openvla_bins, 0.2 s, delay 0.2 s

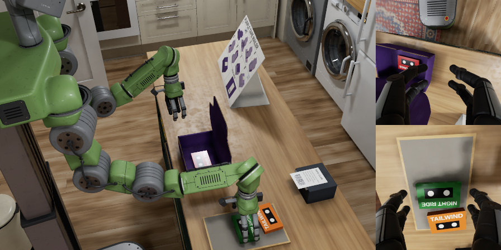R 195 329 1407, 5 75 66, -17 -64 75, 125, tips 19 -70 147, 18 71 146, -18 71 146, -18 -71 147. L -46 -47 1716, 12 86 49, -33 -43 84, 43, tips 18 29 147, 18 -29 147, -18 -29 147, -18 29 147. Base. Camera 2112, -5 -75 -66

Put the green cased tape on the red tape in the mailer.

129 131 132 128 127 127 249 128 129 128 128 128 128 128 127 128 128 128 128 128 128 128 128 128 128 87 128 128 128 128 128 128 128 128 128 128 128 128 128 128 128
